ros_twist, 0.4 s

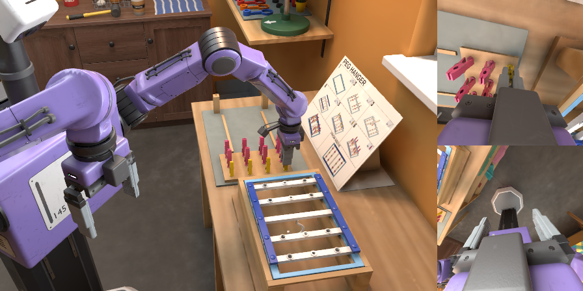R 345 -97 424, 0 0 -100, 0 -100 0, 94. L 400 581 66, 0 0 -100, 62 -79 0, 11. Base. Camera 752 -411 910, -42 68 -60, 86 51 -2

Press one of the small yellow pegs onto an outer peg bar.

right_twist: {linear: {x: 0.000, y: 0.000, z: 0.000}, angular: {x: 0.00, y: 0.00, z: 0.00}}
right_gripper: {position: 0.094}
left_twist: {linear: {x: 0.009, y: -0.015, z: 0.121}, angular: {x: 0.00, y: 0.00, z: 0.00}}
left_gripper: {position: 0.000}
cmd_vel: {linear: {x: 0.000, y: 0.000}, angular: {z: 0.000}}
